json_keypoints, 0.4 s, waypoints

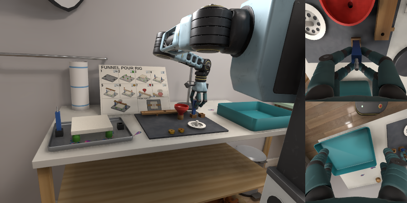R 441 -209 289, 0 0 -100, 0 100 0, 112, tips 19 -66 131, 19 66 131, -19 66 131, -19 -66 131. L 533 98 81, 0 0 -100, 97 25 0, 11, tips 18 14 130, 19 -13 130, -19 -6 128, -19 6 128. Base. Camera -390 389 338, 96 -4 -26, -3 -100 6
{"right": {"points": [441.6, -209.0, 408.7, 441.3, -274.8, 288.7, 441.4, -143.1, 288.7], "thumb": [18.6, -65.9, 131.2], "index": [18.6, 65.7, 131.2], "middle": [-18.6, 65.7, 131.2], "ring": [-18.6, -65.7, 131.2]}, "left": {"points": [533.4, 98.4, 200.8, 547.7, 102.1, 80.8, 518.2, 94.4, 80.9], "thumb": [18.4, 13.7, 130.3], "index": [18.6, -13.1, 130.4], "middle": [-18.6, -6.0, 127.5], "ring": [-18.6, 5.9, 127.5]}, "base": [0.0, 0.0, 0.000]}

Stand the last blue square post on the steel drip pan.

{"right": {"points": [441.5, -208.9, 408.7, 441.2, -274.7, 288.7, 441.2, -143.0, 288.8]}, "left": {"points": [528.5, 108.3, 272.0, 537.8, 110.8, 152.0, 518.5, 105.5, 152.0], "thumb": [18.4, 3.5, 126.2], "index": [18.6, 2.5, 123.1], "middle": [-18.6, 1.8, 123.7], "ring": [-18.6, -1.9, 123.7]}}
